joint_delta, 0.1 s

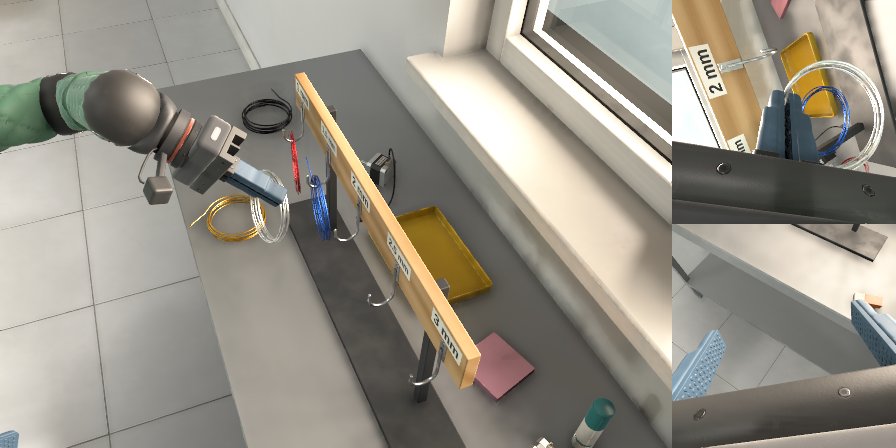R joints 47 32 -12 130 -110 99 -2, 670 -175 221, 52 59 -62, 82 -54 17, 110. L joints 71 42 -51 113 -136 81 -63, 874 168 217, 80 -17 -57, -47 41 -78, 2. Torso joints 464. Base. Camera 906 -415 755, 6 70 -72, 100 -8 0

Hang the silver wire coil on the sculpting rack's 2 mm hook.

L533460451471474467386502 B500500500
